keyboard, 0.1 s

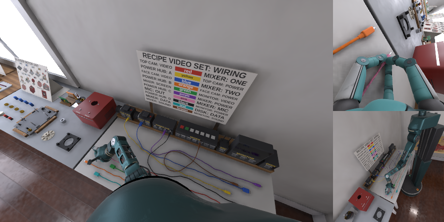R -449 776 320, -79 52 32, 9 -43 90, 1, tips 0 -13 152, 1 1 146, -11 6 152. Base. Head -18 50. Camera 794, 0 76 65, 100 0 0

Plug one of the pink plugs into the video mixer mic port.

> x1 index 1 0 1
